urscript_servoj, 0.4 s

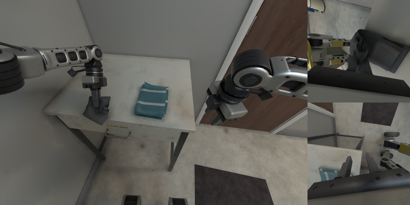R joints 82 54 -87 127 76 -89 150, 374 -185 236, 14 -2 -99, -97 -22 -13, 40. L joints 85 29 -110 51 115 -104 111, 457 271 177, -59 -2 -81, 81 1 -59, 11. Torso joints 412. Base. Head 3 49. Camera 118 4 587, 66 3 -75, 5 -100 0
servoj([1.4277, 0.9389, -1.5147, 2.2080, 1.3325, -1.5483, 2.6202]) # right
rq_move(163) # right
servoj([1.4851, 0.5112, -1.9183, 0.8844, 1.9986, -1.8091, 1.9319]) # left
rq_move(230) # left
set_torso([0.412])
set_base([0.000, 0.000, 0.0000])
set_head([0.0514, 0.8504])

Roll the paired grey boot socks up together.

servoj([1.4815, 0.5044, -1.9216, 0.8705, 1.9901, -1.8090, 1.9255]) # left
rq_move(243) # left
set_base([0.000, 0.000, 0.0003])
